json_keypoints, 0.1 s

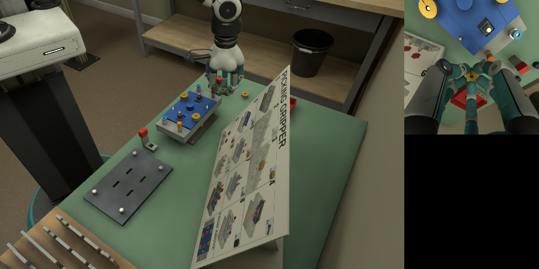R 442 510 117, 0 0 -100, -22 98 1, 18, tips 0 -18 146, 17 -6 147, 8 15 145, -10 13 146, -16 -5 146. Base. Camera 961 76 636, -56 38 -73, 58 82 -2
{"arm": {"points": [442.6, 509.2, 236.6, 446.2, 491.2, 116.5, 437.9, 528.4, 116.7], "thumb": [0.0, -17.8, 146.1], "index": [16.6, -6.0, 146.7], "middle": [8.3, 14.7, 145.4], "ring": [-10.1, 12.9, 145.9], "little": [-16.4, -4.6, 145.9]}, "base": [0.0, 0.0, 0.000]}

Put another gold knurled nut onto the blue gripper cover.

{"arm": {"points": [441.3, 492.1, 235.3, 447.9, 481.9, 115.3, 433.8, 500.6, 115.3], "thumb": [0.0, -3.0, 137.5], "index": [-5.4, 3.9, 131.8], "middle": [0.2, -3.2, 133.5], "ring": [2.6, -4.4, 132.2], "little": [4.5, -1.4, 133.0]}, "base": [0.1, 0.0, 0.000]}
